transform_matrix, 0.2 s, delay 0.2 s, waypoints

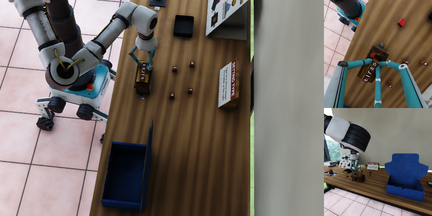R 453 -157 91, 0 -1 -100, 99 13 0, 14, tips 0 -27 199, 5 4 199, -6 4 199. Base. Camera 761 -1141 1568, -11 47 -87, 97 26 2
matrix: -0.135 0.991 0.005 0.453 0.991 0.135 -0.007 -0.157 -0.008 0.004 -1.000 0.091; gripper: 0.014; thumb: 0.000 -0.027 0.199; index: 0.005 0.004 0.199; middle: -0.006 0.004 0.199
base: 0.000 0.000 0.000

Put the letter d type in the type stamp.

matrix: -0.135 0.991 0.005 0.453 0.991 0.135 -0.007 -0.157 -0.007 0.004 -1.000 0.091; gripper: 0.043; thumb: 0.000 -0.042 0.199; index: 0.017 0.010 0.198; middle: -0.018 0.010 0.199
